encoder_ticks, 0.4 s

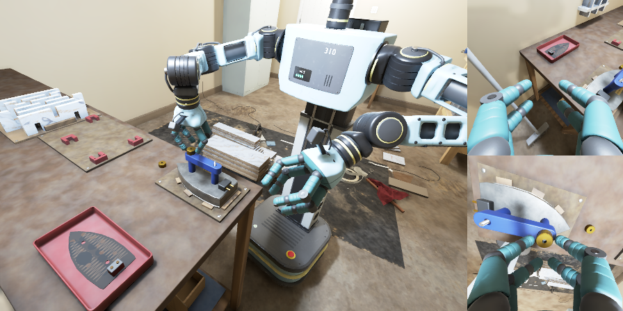R joints 77 23 -72 74 78 -105 112, 529 -126 126, -11 -6 -99, 45 -89 0, 29, tips 19 -23 130, 19 22 131, -19 12 127, -19 -11 127. L joints 71 72 -79 120 -124 36 -58, 564 200 179, 72 -39 -57, -48 -88 0, 39, tips 19 28 131, 19 -28 131, -19 -28 131, -19 28 131. Torso joints 698. Base. Camera 866 359 491, -60 -57 -57, -71 70 5
2927,2312,1226,2891,2930,851,3319,29,19,-23,130,19,22,131,-19,12,127,-19,-11,127,2857,2872,1153,3412,635,2460,1389,39,19,28,131,19,-28,131,-19,-28,131,-19,28,131,698,0,0,2048

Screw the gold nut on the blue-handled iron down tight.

2955,2325,1178,2916,2894,884,2669,32,19,-24,131,19,23,131,-19,23,131,-19,-23,130,2857,2872,1153,3412,636,2460,1389,39,19,28,131,19,-28,131,-19,-28,131,-19,28,131,698,0,0,2048
